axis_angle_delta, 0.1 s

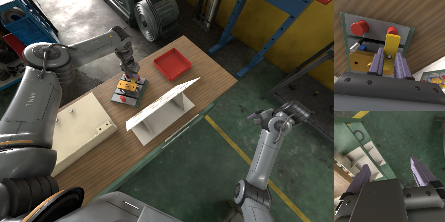R 542 -360 126, 0 0 -100, -74 -67 0, 94. L 598 399 98, 0 0 -100, 12 -99 0, 26. Base. Camera 212 21 777, 34 13 -93, 37 -93 0

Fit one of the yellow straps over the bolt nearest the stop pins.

right position: 0.0 0.0 0.0
left position: 0.0 0.0 -1.2; gripper: 0.0
base: 0.0 0.0 0.0
